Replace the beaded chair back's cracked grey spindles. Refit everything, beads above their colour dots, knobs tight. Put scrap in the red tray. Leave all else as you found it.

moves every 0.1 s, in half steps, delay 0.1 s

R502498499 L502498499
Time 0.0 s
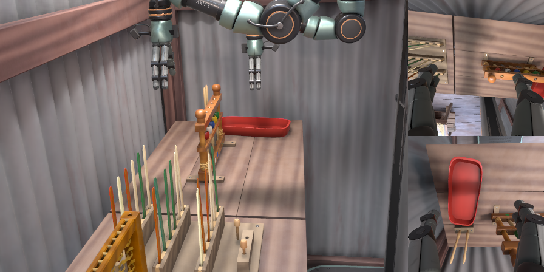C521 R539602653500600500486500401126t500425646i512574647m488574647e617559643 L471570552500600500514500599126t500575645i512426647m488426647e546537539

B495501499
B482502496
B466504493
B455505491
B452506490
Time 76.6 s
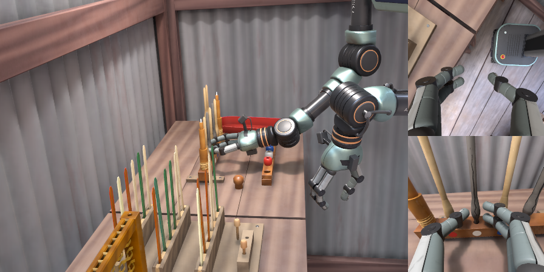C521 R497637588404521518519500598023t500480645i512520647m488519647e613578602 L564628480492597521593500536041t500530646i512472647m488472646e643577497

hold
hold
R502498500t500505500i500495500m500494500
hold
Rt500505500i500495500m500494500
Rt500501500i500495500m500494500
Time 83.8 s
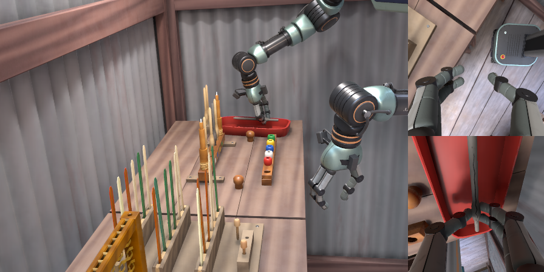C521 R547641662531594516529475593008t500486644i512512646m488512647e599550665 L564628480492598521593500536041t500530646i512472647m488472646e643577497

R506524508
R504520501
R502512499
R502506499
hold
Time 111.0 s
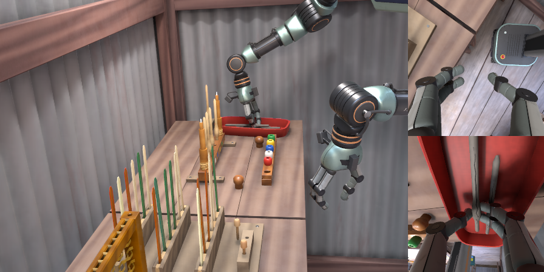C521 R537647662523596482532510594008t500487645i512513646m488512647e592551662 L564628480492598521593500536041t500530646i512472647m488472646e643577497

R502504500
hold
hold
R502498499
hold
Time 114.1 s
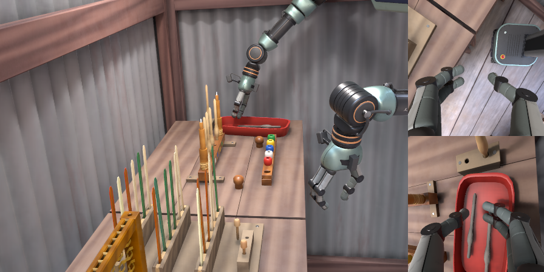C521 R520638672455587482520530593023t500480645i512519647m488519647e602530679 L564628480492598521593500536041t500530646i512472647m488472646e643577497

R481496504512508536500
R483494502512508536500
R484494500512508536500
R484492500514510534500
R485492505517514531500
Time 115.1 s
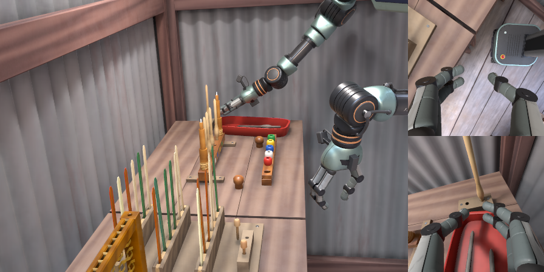C521 R509635676414547517527515595023t500480645i512519647m488519647e615551665 L564628480492598521593500536041t500530646i512472647m488472646e643577497

R487498501518526521500
R490500498518528519500
R493502494517530514500
R495506488516530510500
R495508485515528508500
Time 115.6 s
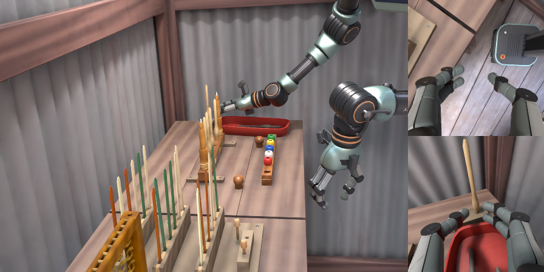C521 R506634677414529542546507588023t500480645i512519647m488519647e613562653 L564628480492598521593500536041t500530646i512472647m488472646e643577497

R498508483511524505500
R500506484508518502500
R501504488506512499500
hold
hold
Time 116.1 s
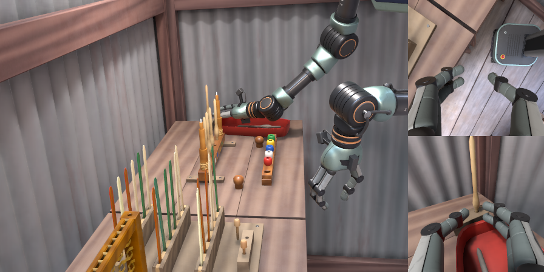C521 R505637673424521561563500578023t500480645i512519647m488519647e608570640 L564628480492598521593500536041t500530646i512472647m488472646e643577497

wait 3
R502496500
hold
R502498500
R502498500
hold
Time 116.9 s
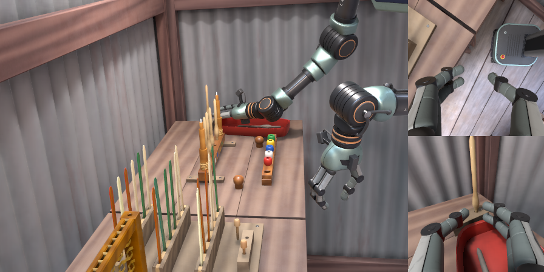C521 R505637674424521562563500578023t500480645i512519647m488519647e607570640 L564628480492598521593500536041t500530646i512472647m488472646e643577497

hold
R498498501
R494498507
R487498511500500502500
R480498514
R477496517
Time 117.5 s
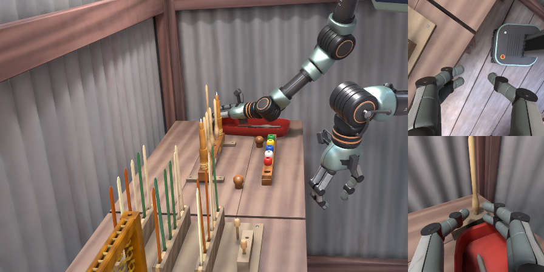C521 R502637676424521561563501578023t500480645i512519647m488519647e604570639 L564628480492598521593500536041t500530646i512472647m488472646e643577497

R479496520
R481498518
R485496513
R490496508
R495498505
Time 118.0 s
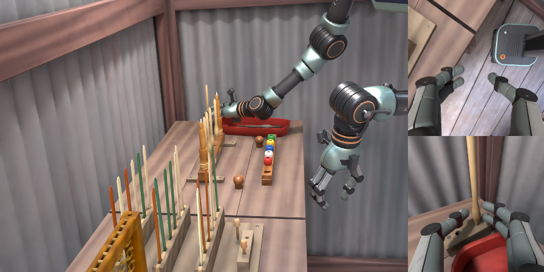C521 R496637680424521562563501578023t500480645i512519647m488519647e598569639 L564628480492598521593500536041t500530646i512472647m488472646e643577497

R500498502
hold
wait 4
R503498497
hold
hold
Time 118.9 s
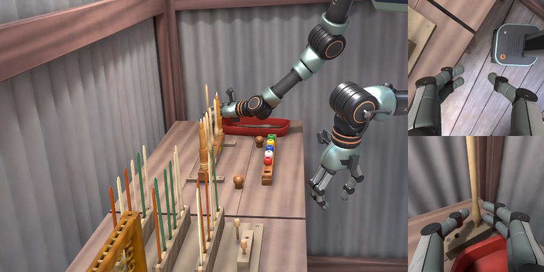C521 R496637680424521562563501578023t500480645i512519647m488519647e598569639 L564628480492598521593500536041t500530646i512472647m488472646e643577497

hold
Rt500505500i500495500m500494500
hold
Rt500505500i500495500m500494500
Rt500505500i500495500m500494499
Rt500505500i500495500m500498499
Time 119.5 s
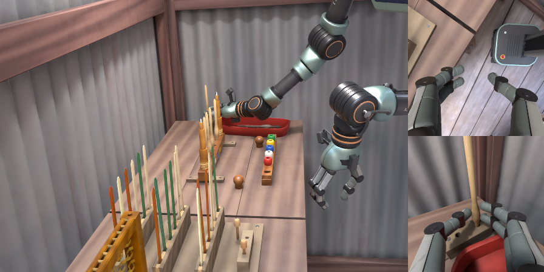C521 R496637680424521562563501578013t500484646i512514647m488514647e598569639 L564628480492598521593500536041t500530646i512472647m488472646e643577497

Rt500499500i500495500
Rt500502499i500499499m500497499
Rt500509496i500494497m500492497
Rt500518492i500490495m500487495
Rt500521490i500486494m500484493
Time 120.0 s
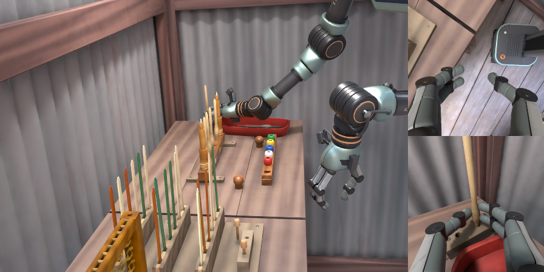C521 R496637680424521562563501578009t500486645i512511646m488513647e598569639 L564628480492598521593500536041t500530646i512472647m488472646e643577497

R502494500
R502492500
R502488500t500518491
R502482499i500486494
R502478499
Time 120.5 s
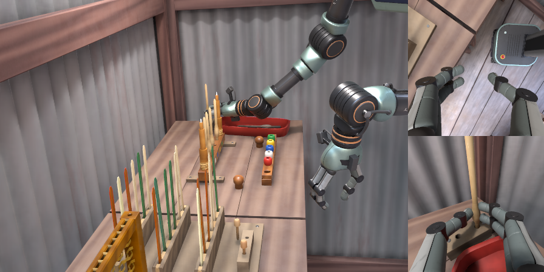C521 R496636680424521562563501578008t500487645i512511646m488513647e598569640 L564628480492598521593500536041t500530646i512472647m488472646e643577497

R502474500
R502472500
R500472498
R502474499
R502476500
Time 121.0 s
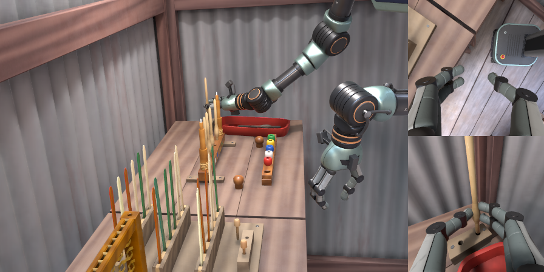C521 R496629680424521562563501578008t500487645i512511646m488513647e603567645 L564628480492598521593500536041t500530646i512472647m488472646e643577497

R502480500
R502486499
R502492499
hold
hold
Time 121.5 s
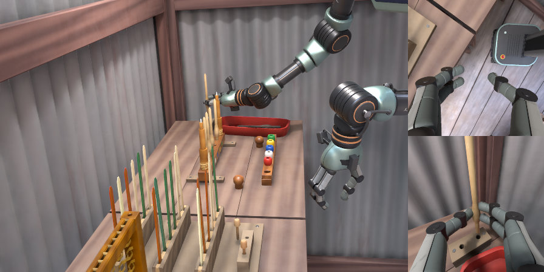C521 R496626680424521562563501578008t500487645i512511646m488513647e604566647 L564628480492598521593500536041t500530646i512472647m488472646e643577497

hold
R509496490500498500500t500526485i500479489m500477489
R516494477500494500500t500531481i500475487m500474487
R529490458500490500500m500473487
R541488442500486500500t500531481i500475487
R548488427500482500500
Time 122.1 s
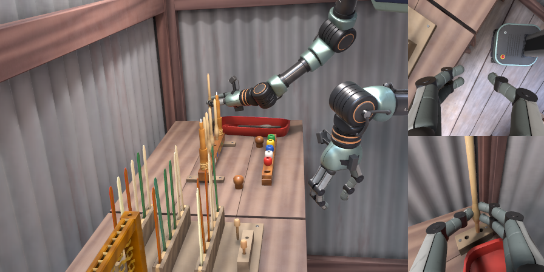C521 R501625672420521556557501582007t500488645i512511646m488512647e612565649 L564628480492598521593500536041t500530646i512472647m488472646e643577497

R553486416500480500500
R552488412498482500500
R549490407498484500500
R539492405500484500500
R532496403500484498500
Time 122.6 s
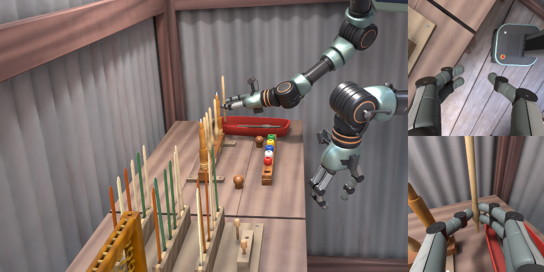C521 R514622648412523542544501590007t500488645i512511646m488512647e628566645 L564628480492598521593500536041t500530646i512472647m488472646e643577497

R522500400502484499500
R509502401502482500500
R497504403500480500500
R486506406500480500500
R476510418498480501500
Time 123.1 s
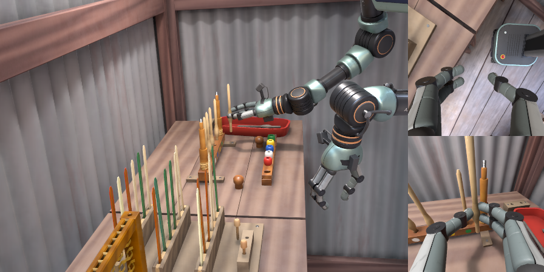C521 R515624621407523528529499596007t500488645i512511646m488512647e634571629 L564628480492598521593500536041t500530646i512472647m488472646e643577497

R468510435498482501500
R464508461498486501500
R463506483
R466504498498496500500
R470502503
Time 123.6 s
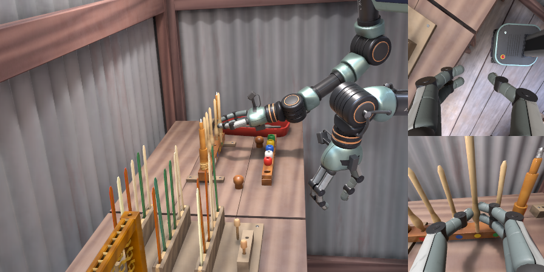C521 R506626610404522518519501598007t500488645i512511646m488512647e628574623 L564628480492597521593500536041t500530646i512472647m488472646e643577497

R480502506
R489502504
R496498501
hold
hold
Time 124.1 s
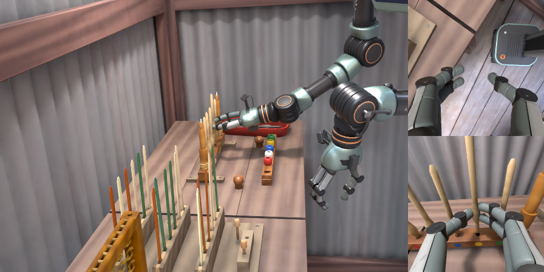C521 R502627611404523517518502598007t500488645i512511646m488512647e623575624 L564628480492597521593500536041t500530646i512472647m488472646e643577497

R504500501
R504502501
R502508500
R502512500500500498500
R502514499
R504516499500498498500
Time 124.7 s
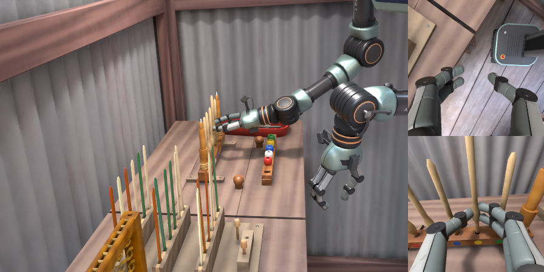C521 R502629611404523517518501598007t500488645i512511646m488512647e623575623 L564628480492597521593500536041t500530646i512472647m488472646e643577497

R504522501499500498500
R503530503499500496500m500473486
R503534503498500493500
R505540505498500491500
R505544505498500491500
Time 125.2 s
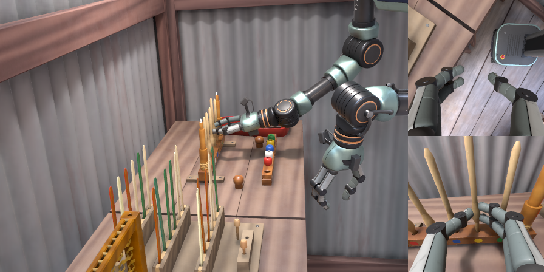C521 R501631611404523517518501598007t500488645i512511646m488512647e621576622 L565628480491597521593500536041t500530646i512472647m488472646e643577497

R505544505498500491500
R505538505
R507534506
hold
R505528503
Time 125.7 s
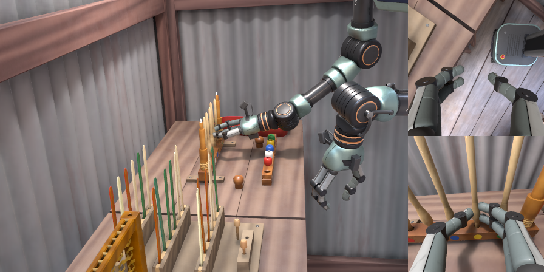C521 R502634611405525517518501598007t500488645i512511646m488512647e619576622 L565628480491597521593500536041t500530646i512472647m488472646e643577497

hold
hold
R503512503499500498500t500524487i500481491m500480491
R504500501498500500500t500509496i500493497m500493497
R502498500500500500500t500499500i500501500m500501500
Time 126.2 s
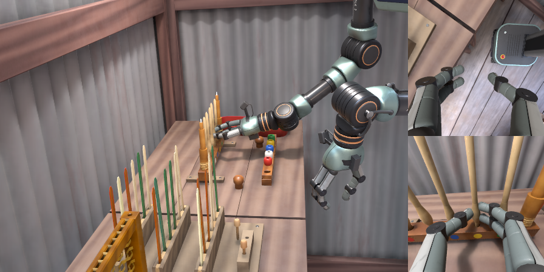C521 R502635611405525517518502598007t500488645i512511646m488512647e620576622 L565628480492597521593500536041t500530646i512472647m488472646e643577497

Rt500498500i500502500m500502500
R504498499t500497500i500503500m500503500
Rt500496500i500504500m500504500
R508498500t500495500i500506500m500505500
R513498499
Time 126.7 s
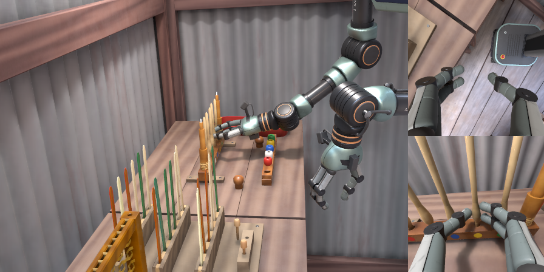C521 R502634611405525517518502598016t500483645i512515646m488517647e621576622 L564628480492597521593500536041t500530646i512472647m488472646e643577497

R524496495502498500500
R533494491502496500500
R536494488504492499500
R531492483506486499500
R522494478511478498500
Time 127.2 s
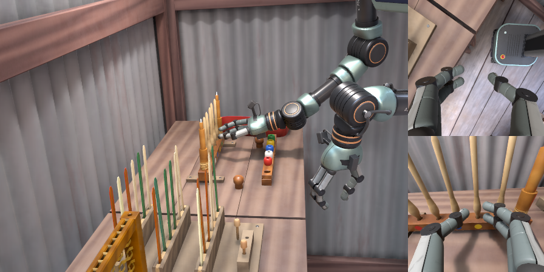C521 R509634609404525513513499599023t500480645i512519646m488520647e628574623 L564628480492597521593500536041t500530646i512472647m488472646e643577497

R516496475515472497500
R515498471515468495500
R516498469516468494500
R516498469516468494500
R514500466516468492500
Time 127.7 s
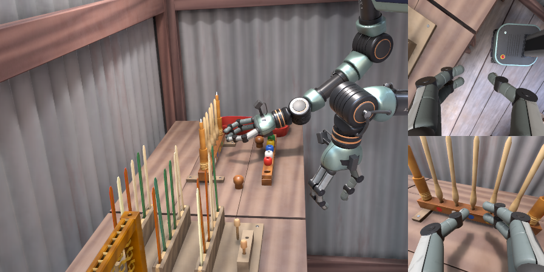C521 R513633600405529491486485598023t500480645i512519646m488520647e632572628 L564628480492597521593500536041t500530646i512472647m488472646e643577497

R515500464516468492500
R515500464514468491500
R515498463515466489500
R516496461515466489500
R514494458517468490500
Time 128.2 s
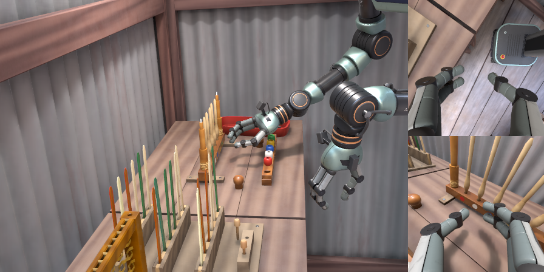C521 R517634590414540468456474586023t500480645i512519646m488520647e632570633 L564628480492597521593500536041t500530646i512472647m488472646e643577497

R514494458517468488500
R512494460517470488500
R512492460517470488500
R511492462517470488500
R511490464517470488500
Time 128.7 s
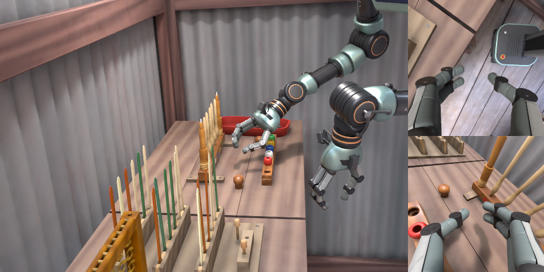C521 R521634579431555454431468564023t500480645i512519646m488520647e629571633 L564628480492597521593500536041t500530646i512472647m488472646e643577497

R512490466517470488500
R512492466519470488500
R512492468521472489500
R511492470521472489500
R512492474521472489500
